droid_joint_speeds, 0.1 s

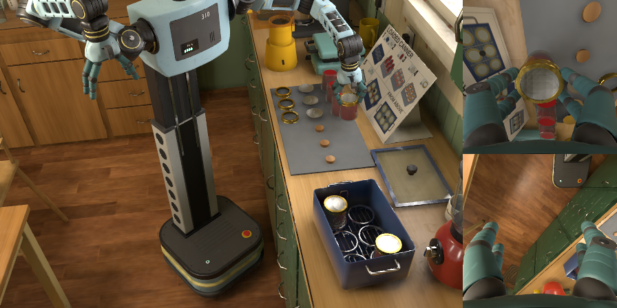R joints 41 134 -13 119 -44 101 102, 264 -392 1411, 0 0 -100, 0 100 0, 112, tips 19 -66 131, 19 66 131, -19 66 131, -19 -66 131. L joints 51 71 -64 98 -109 83 -105, 453 407 1057, 1 9 -100, -65 -76 -7, 54, tips 20 35 130, 19 -36 131, -19 -36 131, -19 35 131. Torso joints 904. Base. Camera 1361 -822 2081, -61 45 -65, 64 76 -8

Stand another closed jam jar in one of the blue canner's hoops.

[-0.02, 0.00, 0.02, 0.00, 0.00, -0.01, 0.01, 0.00, 0.000, 0.000, 0.000, 0.000, 0.000, 0.000, 0.000, 0.000, 0.000, 0.000, 0.000, 0.000, 0.27, -0.38, 0.10, -0.31, -0.04, 0.82, 1.60, 0.65, 0.000, 0.000, 0.000, 0.000, 0.000, 0.000, 0.000, 0.000, 0.000, 0.000, 0.000, 0.000, 0.000, 0.000, 0.000, 0.00]
